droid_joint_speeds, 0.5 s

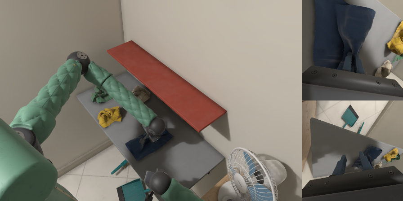R joints 77 34 -106 133 -137 57 -109, 510 67 114, 23 47 -85, -67 71 21, 40. L joints 86 51 -116 116 65 -90 74, 634 331 46, -2 44 -90, -6 89 44, 8. Torso joints 752. Base. Camera 208 -330 1164, 39 57 -72, 82 -57 0

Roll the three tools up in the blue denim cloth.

[0.00, 0.00, 0.00, 0.00, 0.00, 0.00, 0.00, 0.64, -0.06, 0.26, 0.15, 0.04, 0.14, 0.43, -0.25, 0.92, 0.000, 0.000, 0.000, 0.000]
